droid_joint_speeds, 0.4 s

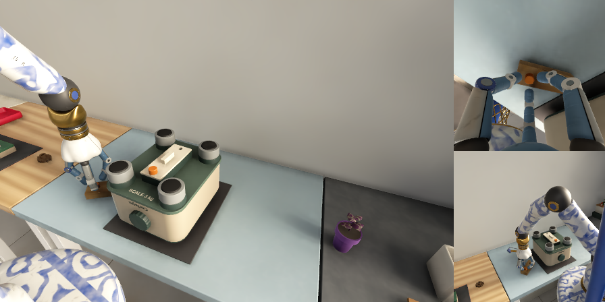R joints -67 33 -30 115 25 39 81, 368 277 46, 0 -1 -100, 50 -87 1, 30, tips 0 -23 146, 20 12 146, -20 11 146. Torso joints 542. Base. Camera 133 -267 495, 72 39 -57, 51 -86 5

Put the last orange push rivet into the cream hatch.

[0.03, 0.06, 0.04, 0.00, 0.04, -0.05, -0.03, 0.79, 0.000, 0.000, 0.000, 0.000, 0.000, 0.000, 0.000, 0.000, 0.000, 0.000, 0.000, 0.000, 0.000]
